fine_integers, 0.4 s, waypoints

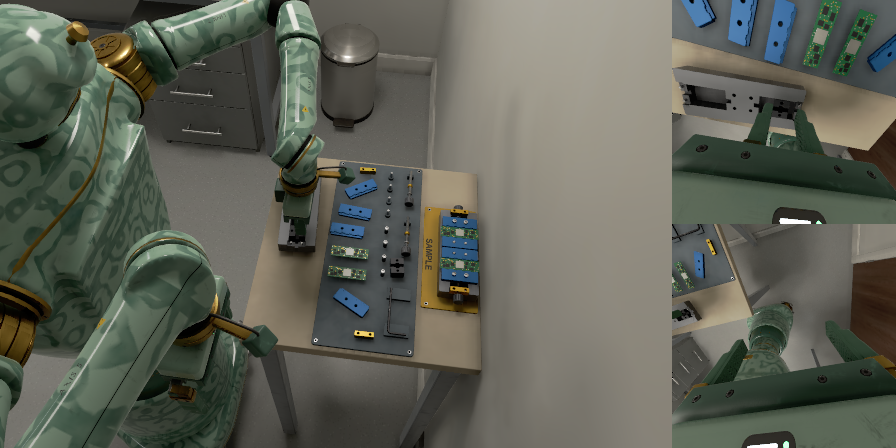R 347 -212 1155, 0 0 -100, 0 -100 0, 110. L 390 158 921, 0 0 -100, 2 -100 0, 32. Base. Camera 525 -419 1804, -6 55 -83, 99 13 1
34748,-21201,115503,-31413,9,-9,11000,39010,15821,92093,31405,374,-54,3176,0,0,0

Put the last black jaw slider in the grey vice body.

34800,-21218,115479,-31414,9,0,11000,46173,14226,92624,30286,-8370,-105,3176,-4,3,1
